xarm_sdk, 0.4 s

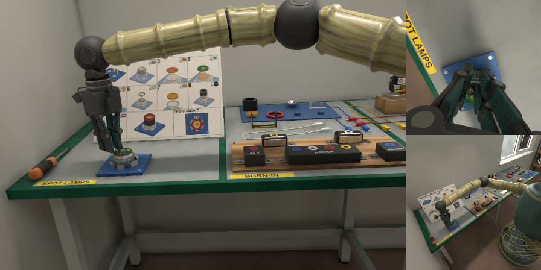R 858 259 65, -1 0 -100, 30 -95 -1, 14. Base. Camera 63 479 367, 79 -51 -35, -56 -82 -7
arm.set_servo_cartesian([857.9, 259.3, 65.1, -179.6, 0.4, 17.4])
arm.set_gripper_position(104)
base.move(0.0, 0.0, 0.0)

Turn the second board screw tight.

arm.set_servo_cartesian([846.3, 271.8, 65.0, -179.9, 0.0, 66.2])
base.move(0.1, 0.0, 0.0)
